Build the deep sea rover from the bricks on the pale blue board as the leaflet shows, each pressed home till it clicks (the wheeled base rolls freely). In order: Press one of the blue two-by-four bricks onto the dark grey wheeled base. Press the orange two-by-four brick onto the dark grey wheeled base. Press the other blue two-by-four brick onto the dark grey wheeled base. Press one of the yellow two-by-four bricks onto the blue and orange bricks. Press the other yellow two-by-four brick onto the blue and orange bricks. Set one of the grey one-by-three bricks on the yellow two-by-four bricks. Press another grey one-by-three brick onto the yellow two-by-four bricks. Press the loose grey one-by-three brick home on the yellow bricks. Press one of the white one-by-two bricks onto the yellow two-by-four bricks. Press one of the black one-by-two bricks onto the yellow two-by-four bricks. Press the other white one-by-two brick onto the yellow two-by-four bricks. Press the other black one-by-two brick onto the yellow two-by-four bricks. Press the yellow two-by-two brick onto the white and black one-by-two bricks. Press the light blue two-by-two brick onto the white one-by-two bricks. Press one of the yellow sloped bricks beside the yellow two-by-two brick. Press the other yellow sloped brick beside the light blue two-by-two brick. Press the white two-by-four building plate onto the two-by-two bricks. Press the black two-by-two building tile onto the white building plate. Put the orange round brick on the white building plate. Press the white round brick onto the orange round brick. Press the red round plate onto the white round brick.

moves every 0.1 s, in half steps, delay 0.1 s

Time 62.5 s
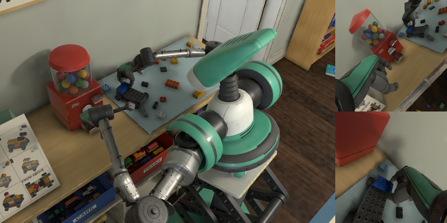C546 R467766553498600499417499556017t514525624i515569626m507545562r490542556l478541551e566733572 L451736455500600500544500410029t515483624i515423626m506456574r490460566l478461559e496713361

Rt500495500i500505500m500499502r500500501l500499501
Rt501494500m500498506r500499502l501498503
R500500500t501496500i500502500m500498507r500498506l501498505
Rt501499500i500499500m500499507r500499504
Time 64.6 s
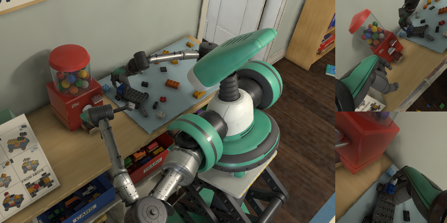C546 R461764544498600499417499556022t515521624i515572626m507544574r490541566l478539559e559731567 L451736455500600500544500410029t515483624i515423626m506456574r490460566l478461559e496713361

Rt500499500i500497499
Rt501513497i502485496m500500499r500500499l501500499
Rt503527491i505473490m500500497r500500497l501500497
Rt504537485i507466484
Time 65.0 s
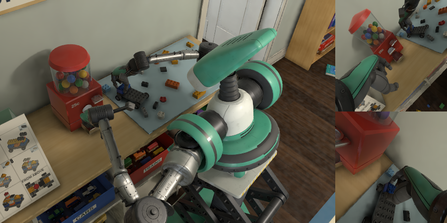C546 R461764544498600499417499556017t515523624i515566625m507544574r490541566l478539559e559731567 L451736456500600500544500410029t515483624i515423626m506456574r490460566l478461559e496713361

Rt504536486m500500497r500500497
R500504500i505466484m500500497r500500497l501501498
R500510500m500500497l501501498
R501516499m500500497r500500497l500501498
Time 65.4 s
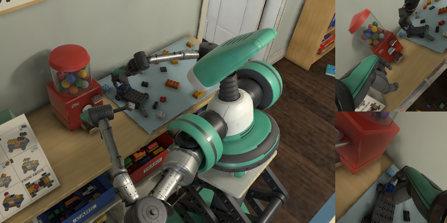C546 R461765544498600499417499556014t515525624i515565625m507544570r490541562l479539556e559731567 L451736456500600500544500410029t515483624i515423626m506456574r490460566l478461559e496713361

R501524499
R501528501m500500497r499500497l500500498
R501530501
R501530501m500500497r500501498l500501498
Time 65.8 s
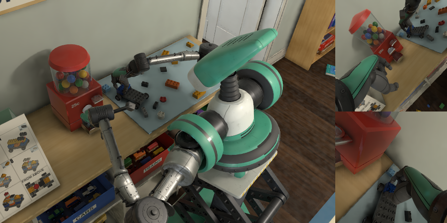C546 R461766543497600499417498555014t515525624i515565625m507544566r490541559l479540554e559732567 L452736455500600501544501410029t515483624i515423626m506456574r490460566l478461559e496713361

R501532501
hold
Rm500501499r499501499l500501499
hold
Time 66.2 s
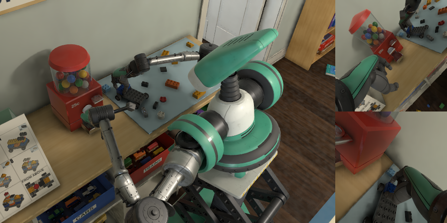C546 R461766543497600500417498555014t515526624i515565625m507544564r490541557l479541552e559733567 L452736455500600501544501410029t515483624i515423626m506456574r490460566l478461559e496713361

hold
R501516501
R501502501t503526491i505473489r500501499
R500500500t501509498i502490498r500501500
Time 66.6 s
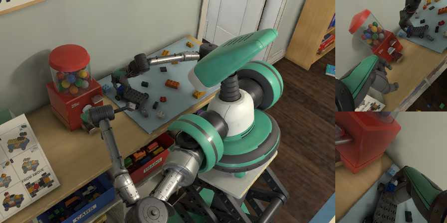C546 R461766543497600499417498555015t515525624i515565625m507545563r490542556l478542551e559732567 L452736455500600500544500410029t515483624i515423626m506456574r490460566l478461559e496714361

Rt500499500i500501500r500499500
Rr500499500
Rt500499500i500502500
Rt500499500i500502500
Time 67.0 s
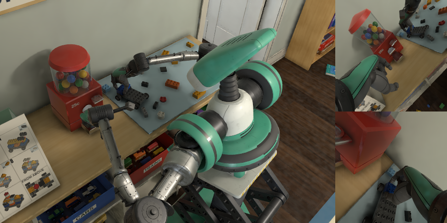C546 R461766543498600499417499556018t515523624i515567625m507545563r490542556l478542551e559732567 L451736456500600500544500410029t515483624i515423626m506456574r490460566l478461559e496714361

Rt500496500i500505500m500499502r500500502l500499501
Rt500497500m500499505r500499504
Rt500499500m500498507l501498505
Rm499499507r500499506l501499503
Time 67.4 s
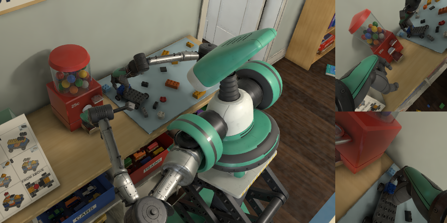C546 R461766543498600499417499556023t515520624i515571625m507544565r490541558l478541552e559732567 L451736456500600500544500410029t515483624i515423626m506456574r490460566l478461559e496714361

R501498501m499500506l501499506
R501488504r500500504
R505480509r500500502l500499504
R509482516m500500501r500500502
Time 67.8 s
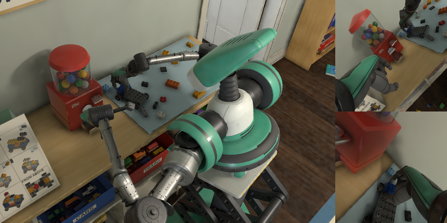C546 R461766544498600499417499556023t515521624i515573625m506543573r490540564l479539558e559732567 L451736456500600500544500410029t515483624i515423626m506456574r490460566l478461559e496713361

R515492522m500500501
R516500526e522496515
R517502528
R516500523
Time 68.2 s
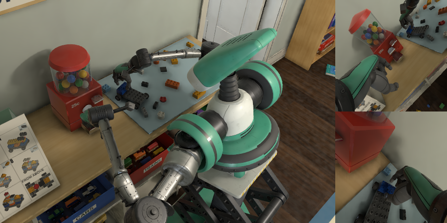C546 R463763548498600499417499556023t515521624i515573625m506543574r490540566l478539560e562731569 L451736455500600500544500410029t515483624i515423626m506456574r490460566l478461559e496713361

R513500520
R508506512
R504510507
R501508501
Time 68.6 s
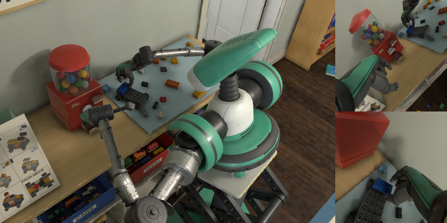C546 R466764552498600499417499556023t515521624i515573625m506543574r490540566l478539560e565732572 L451736456500600500544500410029t515483624i515423626m506456574r490460566l478461559e496713361

hold
hold
Rt500504500i500495500
hold
Rt500504500i500495500
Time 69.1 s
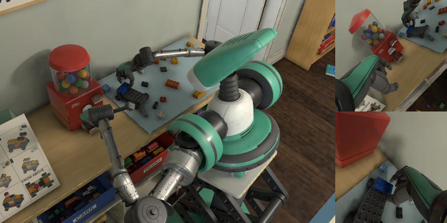C546 R466765552498600499417499556022t515521624i515572625m506543574r490540566l478539560e565732572 L451736455500600500544500410029t515483624i515423626m506456574r490460566l478461559e496713361

Rt500503500i500495500
Rt500499500i500499500
Rt501512497i502487496m500500499r500500499l501500499
Rt502526492i504475491m500500497r500500497l501500497
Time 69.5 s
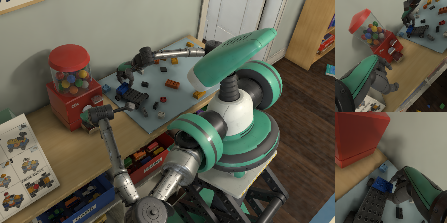C546 R466765552498600499417499556017t515524624i515568626m506543574r490540566l478539560e565732572 L451736456500600500544500410029t515483624i515423626m506456574r490460566l478461559e496713361

Rt504536486i506466485
R500504500i505468486m500500497r500500497l501500497
R501510499t504535486i506467485m500500497r500500497l501501497
R501516499i506467485m500500497
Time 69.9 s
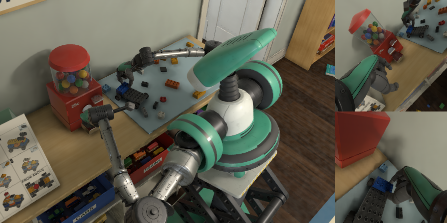C546 R466765552498600499417499556014t515526624i515566625m506543571r490540563l479539557e565732572 L451736456500600500544500410029t515483624i515423626m506456574r490460566l478461559e496713361

R501524499m500500497r500500497l500500498
R500530500m500500497r500501497l500500498
R500532497
R500536497m500500497r500501498l500501498
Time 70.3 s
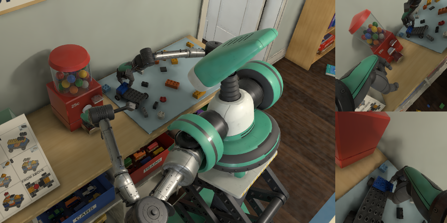C546 R466765552497600500417498556013t515527624i516567625m506543567r490540559l479539554e566733572 L452736455500600500544501410029t515483624i515423626m506456574r490460566l478461559e496713361

R501536499
R501536499
Ri505466485m500501499r500501499l500501499
hold
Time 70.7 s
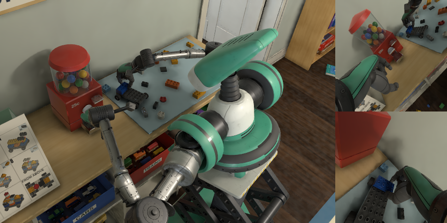C546 R466767552497600500417497556013t514527623i516567625m506543564r490541558l479540552e566733572 L452736455500600500544500410029t515483624i515423626m506456574r490460566l478461559e496713361

hold
Rm500501499r499501499l500501499
hold
R500522500
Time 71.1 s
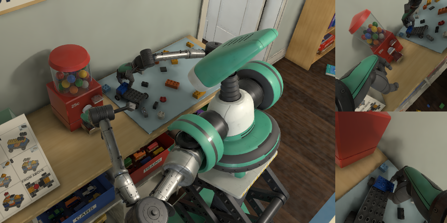C546 R466767552497600500417497556014t514527623i516567625m506545563r490542556l478542551e566733572 L452736455500600501544501410029t515483624i515423626m506456574r490460566l478461559e496713361

R500508500
R500500500t502518495i502482494
R500500500t500501500i500500501
R501498499t500499500i500501500
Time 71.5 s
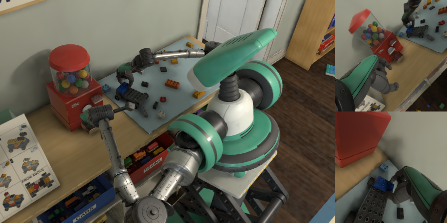C546 R466766552498600499417499556015t514526624i516567625m506545563r490542556l478542551e565733572 L451737456500600500544500410029t515483624i515423626m506456574r490460566l478461559e496714361

R501498499i500502500
R501498499t500499499i500501499
R500496500t500498500i500502500
R500486500t500497500i500502500
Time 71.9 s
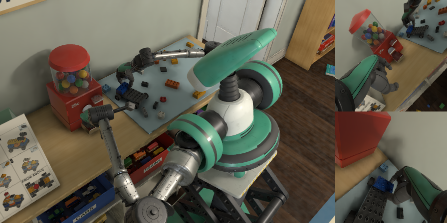C546 R466766552498600499417499556018t514524624i516570625m506545563r490542556l478542551e565733571 L451736455500600500544500410029t515483624i515423626m506456574r490460566l478461559e496714361

R500468500t500498500e497480503
R514460504500510500500t500493500i500506500m500499505r500498503l501498502
R539462510500526500500t501494500m500499506r500498506l500499503
R567474517500546500500m500500506r500498506l501498506
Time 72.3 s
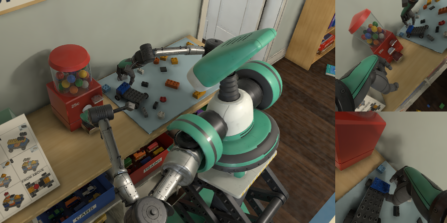C546 R468760553498600499420499559025t514519624i515574625m506544565r490541558l478541552e565730572 L451736455500600500544500410029t515483624i515423626m506456574r490460566l478461559e496714361

R587490524500560500500m500500506r500500503l500499503
R596502526500570500500m500500505r500500502l501498503
R602506526499572499500m500499504r500500502l501499503e533492516
R602506526500572497500e536468519
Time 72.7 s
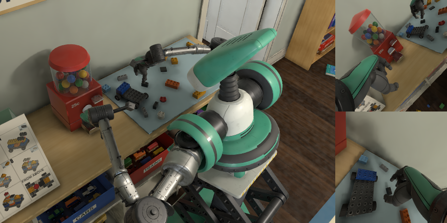C546 R485758557497600499451499587029t515516624i516577625m506544572r490540563l478539556e571730575 L451736456500600500544500410029t515483624i515423626m506456574r490460566l478461559e496714361

R603506528500572497500m500500501r500500502e539454519
R602506529500572497500r500500502l500500501e540442517
R602506529500574497500l500500501e542424513
R598510527500570497500e543422509
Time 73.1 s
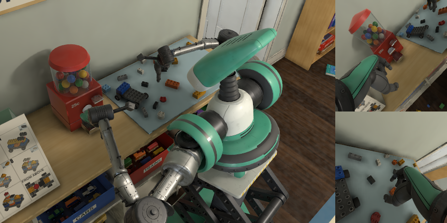C546 R505759563497600499498500600029t515516624i516577625m506544574r490540565l479539559e579722579 L451736455500600500544500410029t515483624i515423626m506456574r490460566l478461559e496714361

R585514522499560499500e542438505
R563524516499544499500e528460501
R533530510499524499500e513476499
R514530504499510499500e501490499
